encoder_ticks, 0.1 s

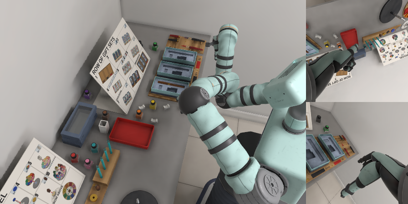R joints 53 0 35 124 23 -163 74, 439 -395 231, 1 -1 -100, 50 -86 1, 60, tips 13 -10 103, 13 88 104, 5 37 62. L joints 128 14 -98 102 142 -157 47, 435 24 318, 65 71 26, -37 -1 93, 0, tips 54 -80 66, 19 -41 58, 4 -41 60. Torso joints 238. Base. Camera 172 623 1142, 32 -52 -79, -86 -52 0
2656,2050,2450,3456,2313,188,2889,60,13,-10,103,13,88,104,5,37,62,3504,2206,935,3210,3664,256,2582,0,54,-80,66,19,-41,58,4,-41,60,238,0,0,2048

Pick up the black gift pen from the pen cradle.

2657,2050,2450,3456,2313,188,2889,60,13,-10,104,13,89,104,5,37,62,3504,2207,935,3210,3664,256,2582,0,54,-80,67,19,-40,58,4,-41,60,238,18,-43,2081
